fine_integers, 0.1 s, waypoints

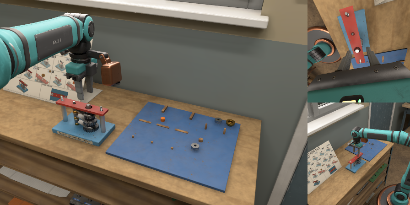R 571 -34 165, 0 0 -100, 96 -29 0, 44. Base. Camera -205 -327 619, 85 6 -52, 9 -100 3
57070,-3357,16455,-25212,-18738,16,4446,0,0,0

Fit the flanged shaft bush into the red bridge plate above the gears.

58622,-12416,15429,-25242,-18595,36,4446,65,13,2
